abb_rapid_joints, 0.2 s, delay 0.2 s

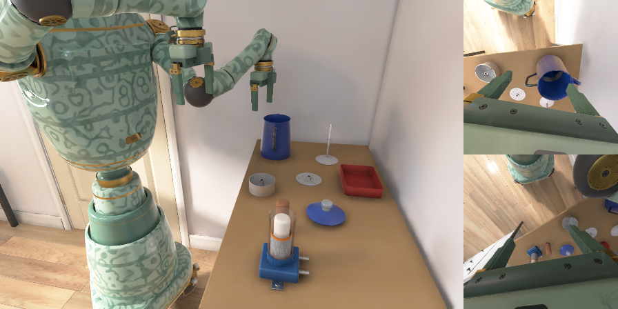R joints 118 10 -96 97 -102 104 -128, 412 17 340, 0 0 -100, 0 100 0, 110. L joints 65 -23 55 112 40 162 34, 424 382 221, 0 0 -100, 0 100 0, 110. Torso joints 332. Base. Camera 874 -545 521, -48 76 -44, 85 53 -3
T_ROB_R: MoveAbsJ [117.8,10.2,-95.8,96.8,-102.4,103.7,-127.7], vmax, fine, tool0;
T_ROB_R: g_MoveTo 110.0;
T_ROB_L: MoveAbsJ [64.7,-23.5,55.4,111.7,40.3,162.2,33.9], vmax, fine, tool0;
T_ROB_L: g_MoveTo 110.0;
Set_torso [332.2];
Set_base [0.0,0.0,0.0];

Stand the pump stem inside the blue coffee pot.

T_ROB_R: MoveAbsJ [117.9,10.5,-95.7,97.1,-102.4,103.7,-127.7], vmax, fine, tool0;
T_ROB_L: MoveAbsJ [64.7,-23.6,55.4,111.9,40.2,162.2,33.9], vmax, fine, tool0;
Set_base [37.3,-23.3,-10.7];
